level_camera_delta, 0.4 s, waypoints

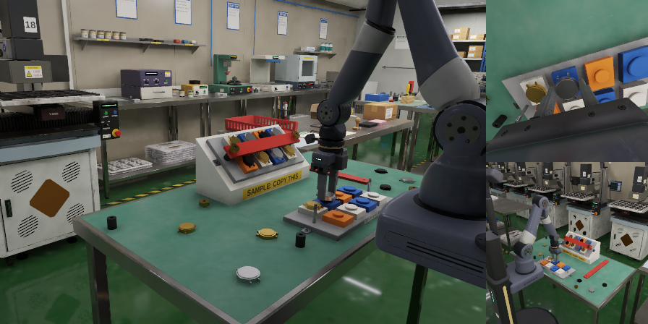R 240 350 972, 1 100 0, 67 0 74, 45. Base. Camera 404, 1 27 96, 100 -3 0

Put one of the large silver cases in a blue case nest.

R500511501500500500489 B500500500
